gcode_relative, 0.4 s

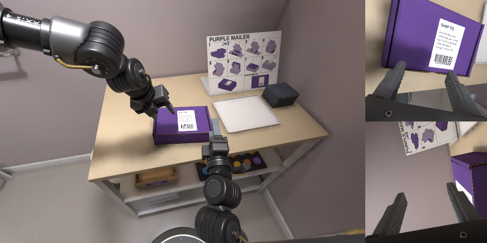R 457 -132 990, 100 -9 0, 0 -1 -100, 60. L 522 39 1009, 25 -34 -91, 0 -94 35, 60. Base. Head -4 49. Camera 129 -4 1409, 66 -4 -75, -7 -100 0

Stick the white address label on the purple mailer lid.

T2 G91 G1 X-6.7 Y28.9 Z11.4 A0.0 B0.0 C0.0 S59.9
